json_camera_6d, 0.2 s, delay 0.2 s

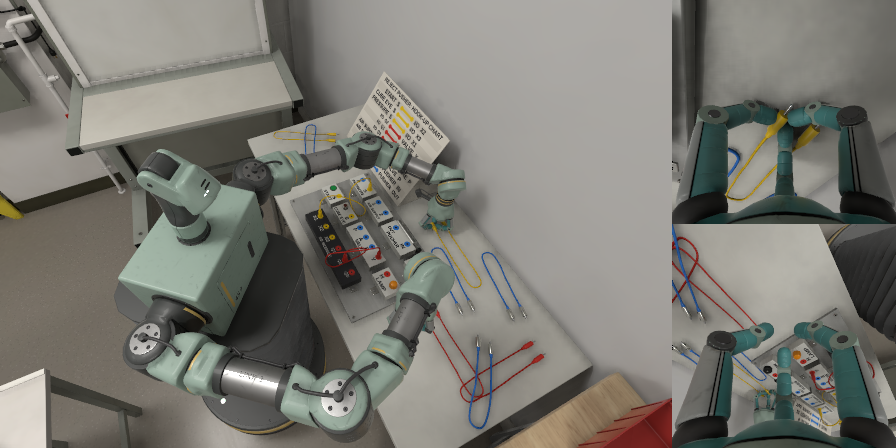R 179 236 892, 0 57 82, -74 -56 38, 29, tips 0 -22 147, 19 11 147, -19 11 147. L 347 8 1284, -1 57 82, 18 -81 57, 11, tips 0 13 131, 14 -9 132, -10 -4 130. Base. Camera 1044, 0 -57 -82
{"right": {"position": [0.179, 0.236, 0.892], "rotation": [-0.676, 0.604, -0.422, -0.736, -0.556, 0.385], "gripper": 0.029, "thumb": [0.000, -0.022, 0.147], "index": [0.019, 0.011, 0.147], "middle": [-0.019, 0.011, 0.147]}, "left": {"position": [0.347, 0.008, 1.284], "rotation": [-0.984, -0.148, 0.097, 0.177, -0.806, 0.565], "gripper": 0.011, "thumb": [0.000, 0.013, 0.131], "index": [0.014, -0.009, 0.132], "middle": [-0.010, -0.004, 0.130]}, "base": [0.000, 0.000, 0.000]}

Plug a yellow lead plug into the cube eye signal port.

{"right": {"position": [0.182, 0.235, 0.892], "rotation": [-0.636, 0.657, -0.405, -0.772, -0.525, 0.359], "gripper": 0.029, "thumb": [0.000, -0.022, 0.147], "index": [0.020, 0.011, 0.147], "middle": [-0.020, 0.012, 0.147]}, "left": {"position": [0.349, -0.007, 1.250], "rotation": [-0.983, -0.151, 0.100, 0.181, -0.806, 0.564], "gripper": 0.000, "thumb": [0.000, 0.009, 0.128], "index": [0.004, 0.000, 0.124], "middle": [-0.004, -0.006, 0.127]}, "base": [0.000, 0.000, 0.000]}
